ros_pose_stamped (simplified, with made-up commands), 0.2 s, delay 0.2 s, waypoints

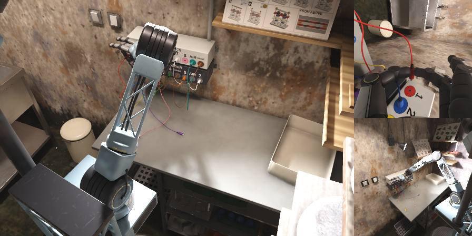R 728 458 355, 2 87 -49, -9 49 87, 5, tips 0 -17 156, 30 95 177, 0 11 159, -30 94 176. Base. Camera -249 -486 1239, 59 37 -72, 52 -85 -2
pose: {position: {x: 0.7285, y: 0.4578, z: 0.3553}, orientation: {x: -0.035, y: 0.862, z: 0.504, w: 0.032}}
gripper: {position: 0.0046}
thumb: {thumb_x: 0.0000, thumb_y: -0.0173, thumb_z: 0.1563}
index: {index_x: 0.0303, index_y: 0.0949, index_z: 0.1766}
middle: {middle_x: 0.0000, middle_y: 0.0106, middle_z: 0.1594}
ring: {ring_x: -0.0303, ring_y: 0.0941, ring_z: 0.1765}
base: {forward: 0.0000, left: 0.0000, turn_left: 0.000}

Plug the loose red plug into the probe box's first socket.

pose: {position: {x: 0.7436, y: 0.4605, z: 0.3535}, orientation: {x: -0.029, y: 0.862, z: 0.505, w: 0.035}}
gripper: {position: 0.0000}
thumb: {thumb_x: 0.0000, thumb_y: 0.0007, thumb_z: 0.1463}
index: {index_x: 0.0303, index_y: 0.0948, index_z: 0.1767}
middle: {middle_x: 0.0000, middle_y: -0.0174, middle_z: 0.1394}
base: {forward: 0.0005, left: 0.0000, turn_left: 0.000}
